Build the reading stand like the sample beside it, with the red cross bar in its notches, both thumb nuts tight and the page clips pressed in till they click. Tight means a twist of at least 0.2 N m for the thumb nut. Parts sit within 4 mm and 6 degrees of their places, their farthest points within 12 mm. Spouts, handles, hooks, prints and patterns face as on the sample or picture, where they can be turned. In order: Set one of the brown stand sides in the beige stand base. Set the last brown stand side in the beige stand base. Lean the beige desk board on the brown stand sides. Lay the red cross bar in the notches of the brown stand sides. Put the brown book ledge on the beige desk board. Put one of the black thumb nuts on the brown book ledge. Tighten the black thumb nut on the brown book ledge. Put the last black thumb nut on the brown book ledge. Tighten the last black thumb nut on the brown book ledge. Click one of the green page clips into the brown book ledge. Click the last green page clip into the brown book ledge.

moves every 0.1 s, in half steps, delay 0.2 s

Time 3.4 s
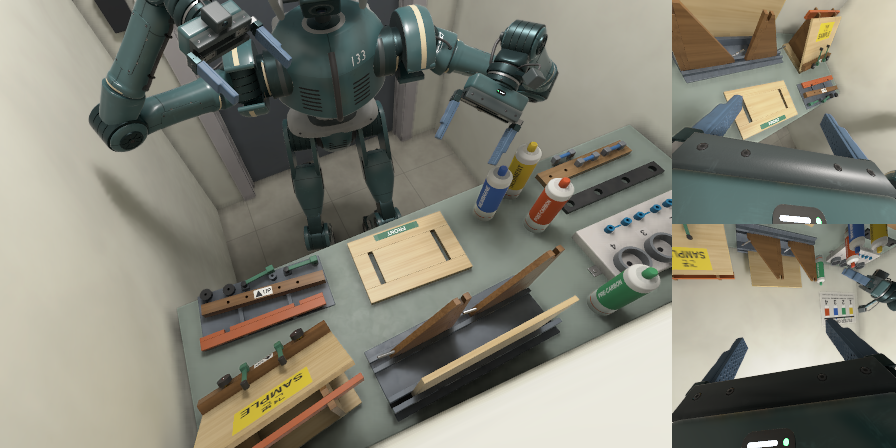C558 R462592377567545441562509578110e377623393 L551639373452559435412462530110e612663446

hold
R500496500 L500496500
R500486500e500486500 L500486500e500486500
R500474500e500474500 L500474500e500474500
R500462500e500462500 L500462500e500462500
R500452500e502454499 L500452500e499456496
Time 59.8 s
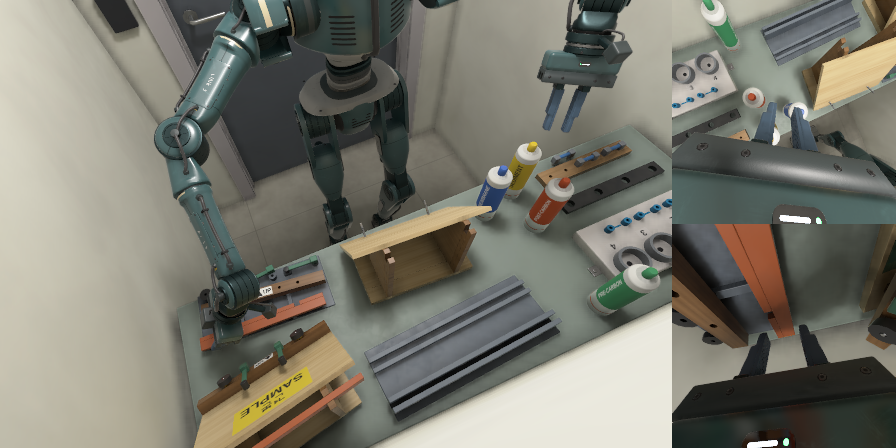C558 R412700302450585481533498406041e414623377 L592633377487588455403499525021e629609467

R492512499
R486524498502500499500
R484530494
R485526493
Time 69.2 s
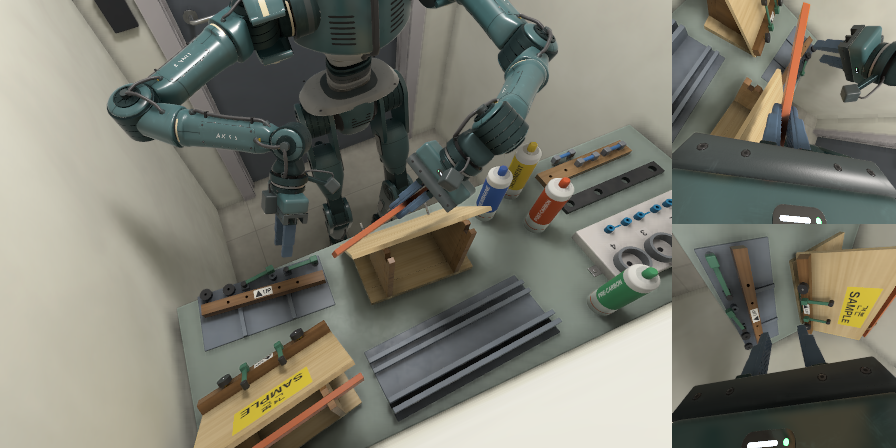C558 R457664334476583450542463417037e399610384 L516642341435574483446471579009e585618416

R465586485527522520500 L531518481473520482500
R462586488527522520500 L531518481473520480500
R459582490524520517500 L532516483473520480500
R458576493520516515500 L530516484477518482500
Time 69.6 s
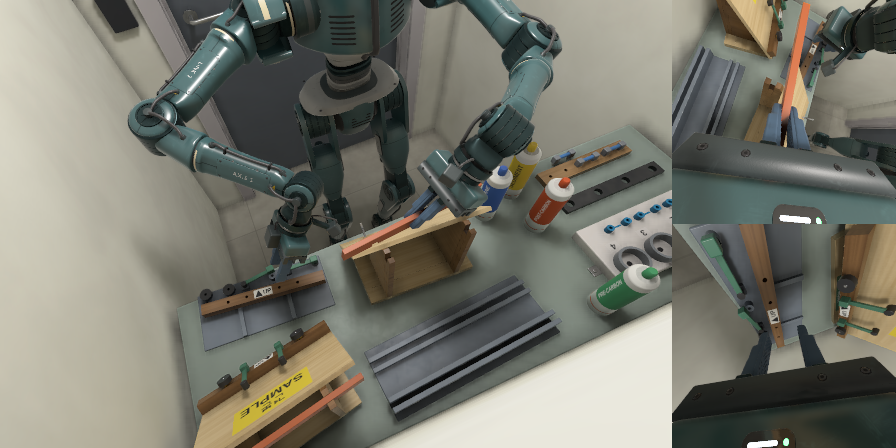C558 R450683331457586473532487406037e408616378 L523647337442578476456495590009e586618417

R464562494514510510500 L526516484481516484500
R474544494 L520518486486512488500
R485524496 L511520492493506493500
R492508499 L506526498496502498500
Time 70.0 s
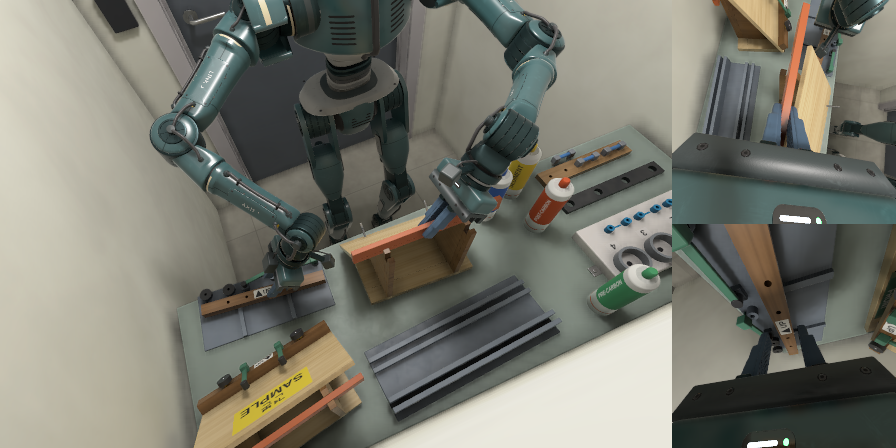C558 R442697329449585486525499403037e413622377 L528650334449581471467512594009e587618417

L503522500
R500500500
hold
hold
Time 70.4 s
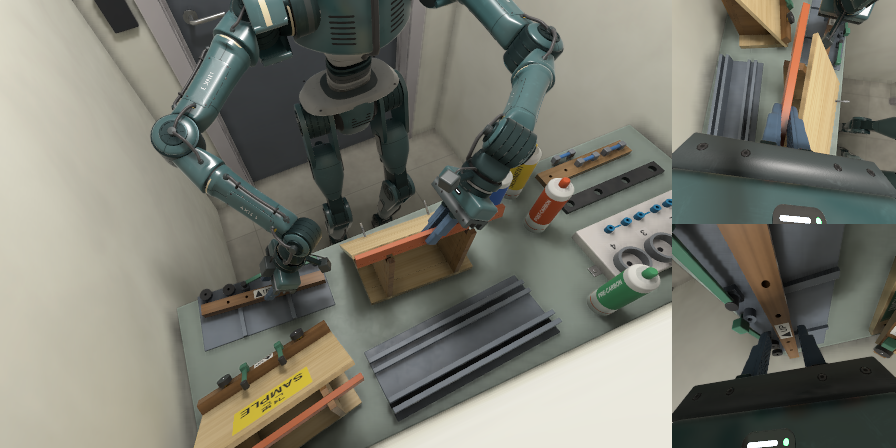C558 R441698329449585486525499403037e413622377 L529654333449581470468514594009e588620418

hold
hold
R502498499 L499500498
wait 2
L500498500
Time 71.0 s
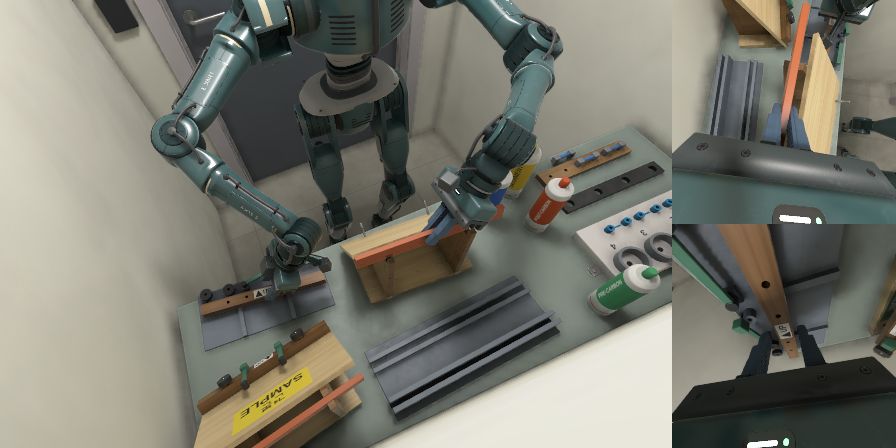C558 R441698329449585486525499403037e413622377 L529654333449581470468514594009e587620418

hold
L500500500
L502506499
L502510499503500500500
L501510502
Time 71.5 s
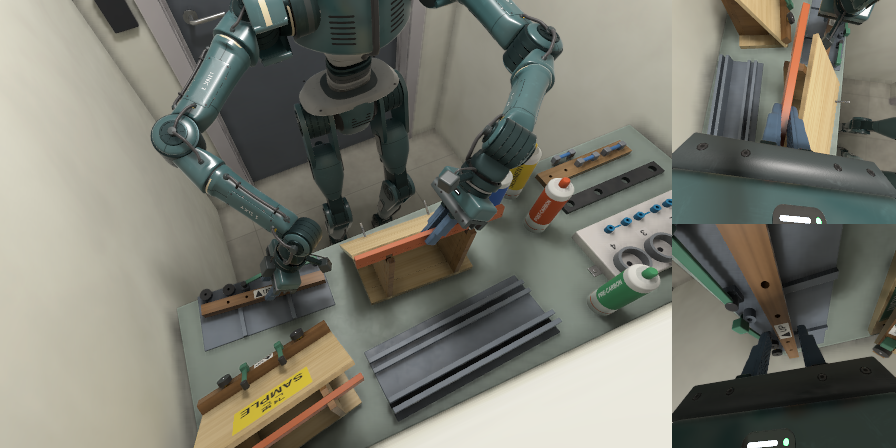C558 R441698329449585486525499403037e413622377 L529654333449581470468514594009e587620418

L499508506503500500500
L499506506504500502500
L499504506505500504500
L500506503510500503500
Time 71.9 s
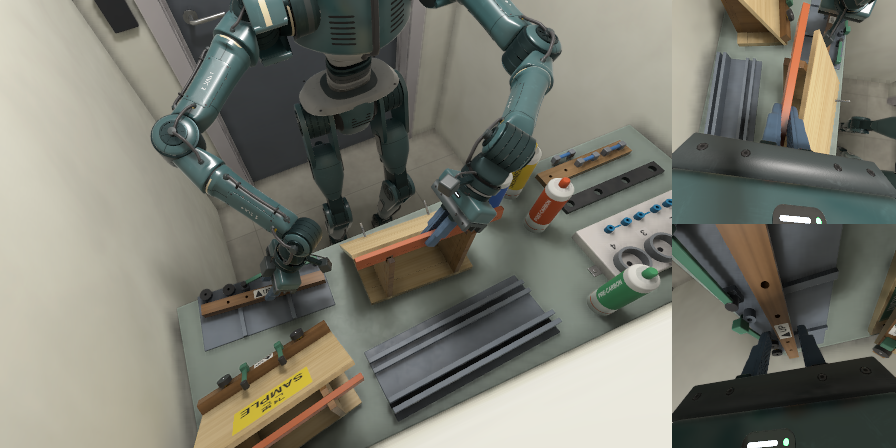C558 R441698329449585486525499403037e413622377 L529656334449581472468512594009e587621418

L500506500517500503500
L499504498516500506500
L499500498511500505500
L500500497506500501500
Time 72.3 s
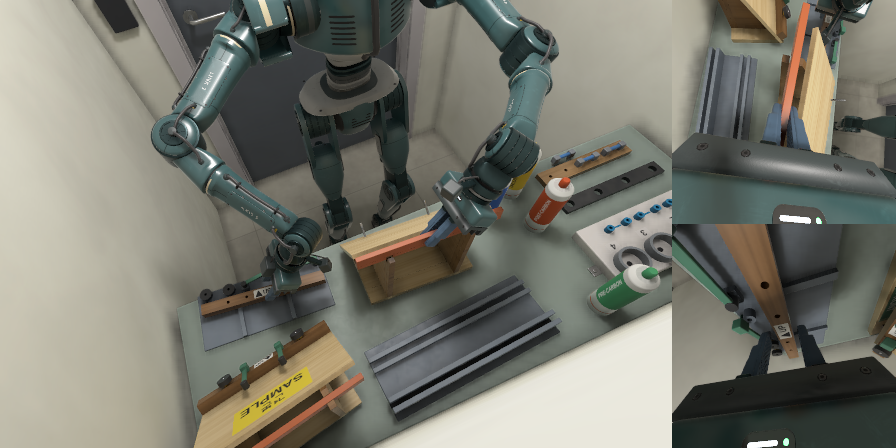C558 R441698329449585486525499403037e413622377 L529657334446582479468503595009e583620416

hold
L500500500500500500500
hold
hold
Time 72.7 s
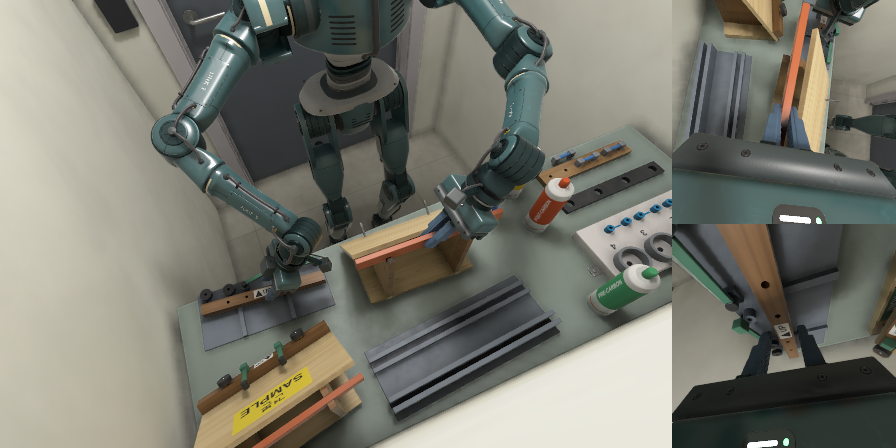C558 R441698329449585486525499403037e413622377 L529658334445582482468499595009e582620415

L502500499
hold
L502504499
L504508499
L506514501
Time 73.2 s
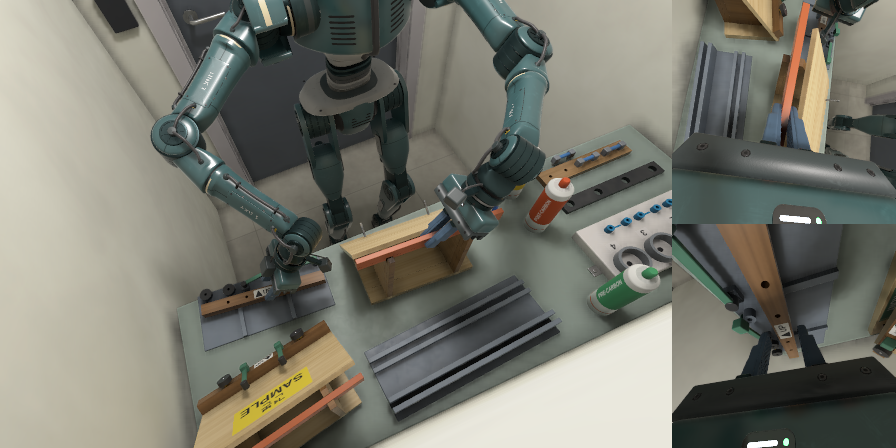C558 R441698329449585486525499403037e413622377 L529658334445582482468499595009e582620415

L504514499
L502516499
L502520499
R502502499 L500524500503500500500
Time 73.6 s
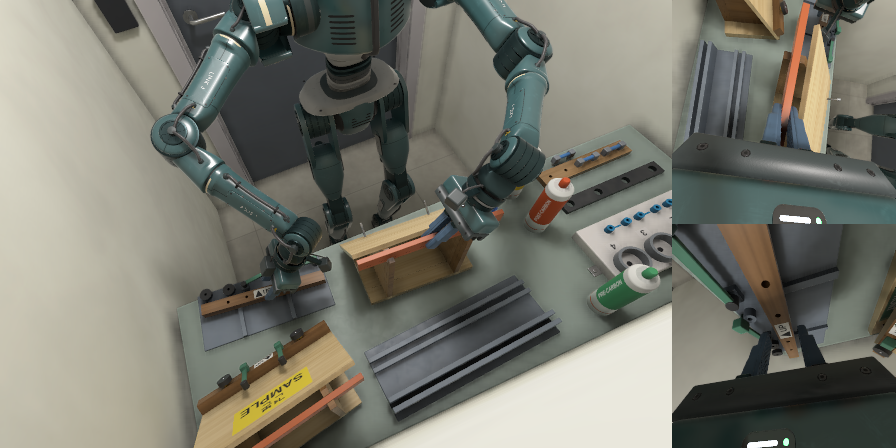C558 R441697329449585486525499403037e413622377 L529659334445582482468500595009e582620415

L500528500
L500530500
hold
L500530500504500499500
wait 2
L500518500503500500500
L503508500
L503506500
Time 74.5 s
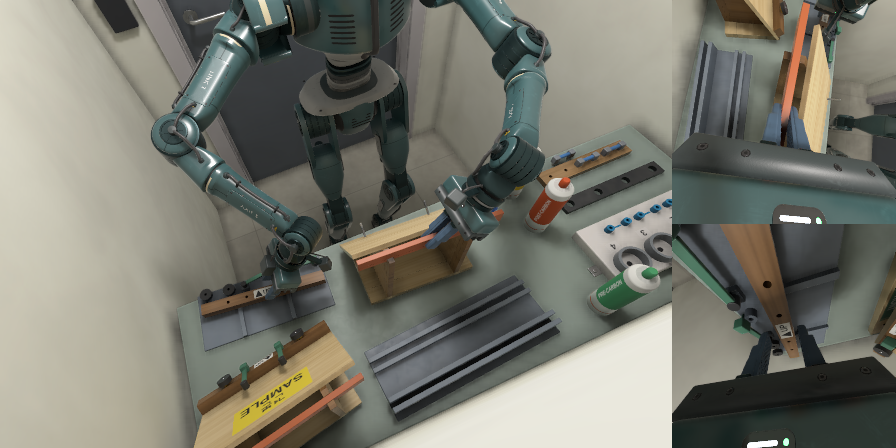C558 R441697329449585486525499403037e413622377 L529659334445582482468500595009e582620415

hold
L500508500
L500510500
L500514500
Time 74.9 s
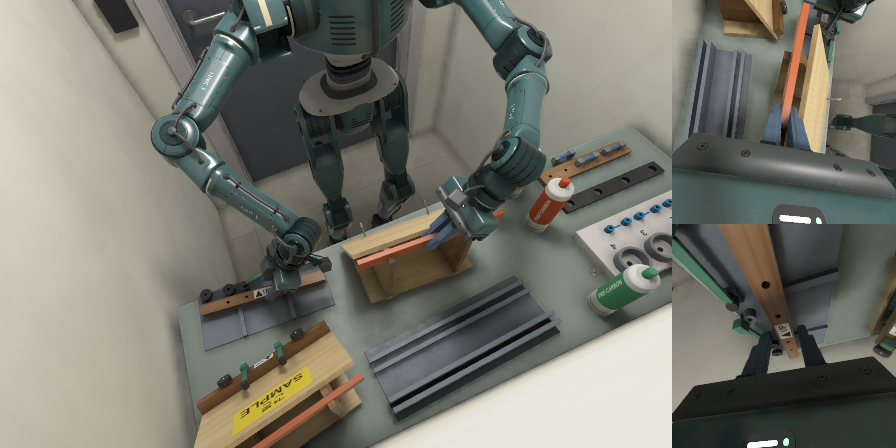C558 R441697329449585486525499403037e413622377 L530659334445582482468499595009e582620415

L500516500
L500520500
L500524500
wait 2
L500514500
L503504500
L502502499
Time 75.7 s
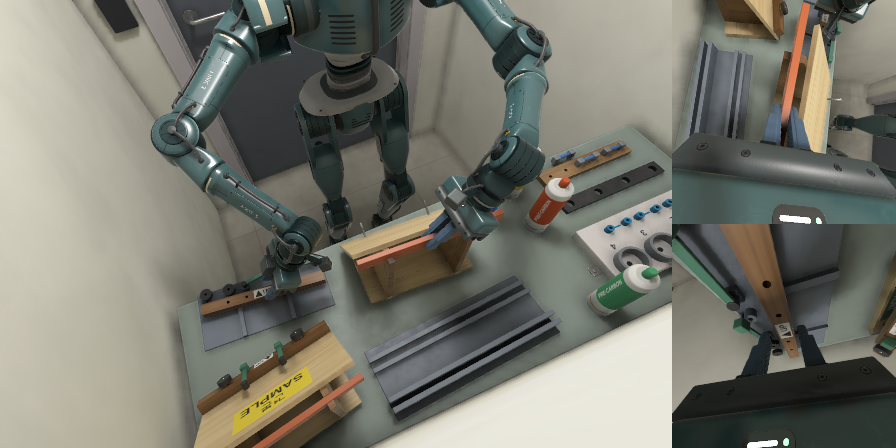C558 R441697329449585486525499403037e413622377 L529659334445582482468500595009e582620415

L500502500
L497504500
L497506500
L497508500
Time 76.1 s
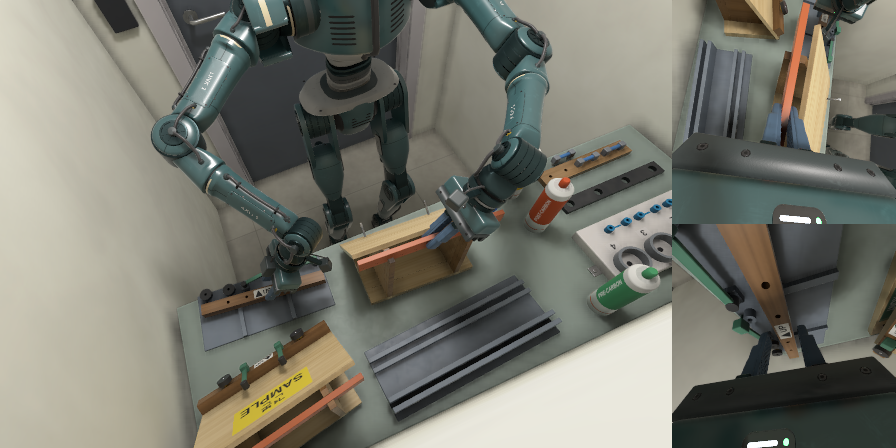C558 R442698329449585486525499403037e413622377 L530659334445582482468499595009e582620415

L498512501
L497516500
L497520500
hold
hold
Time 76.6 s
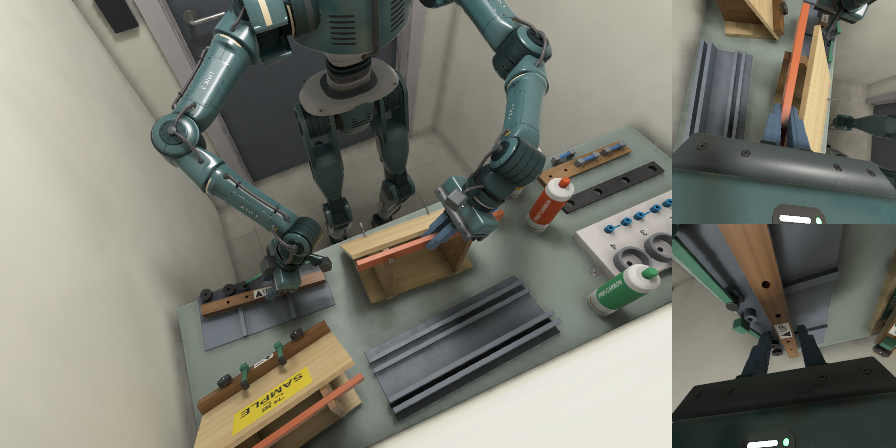C558 R441697329449585486525499403037e413622377 L529659334445582482468500595009e581620415

L500512500
L501504502
L501502502
hold
L501504502
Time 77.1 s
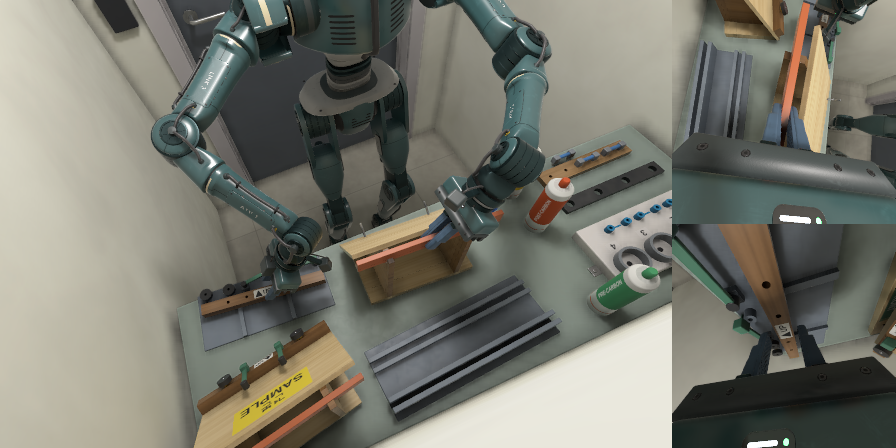C558 R441698329449585486525499403037e413622377 L529659334445582482468499595009e582620415

L501506502
L503508500
L501512502
L500516500
L500520500
L500520500
hold
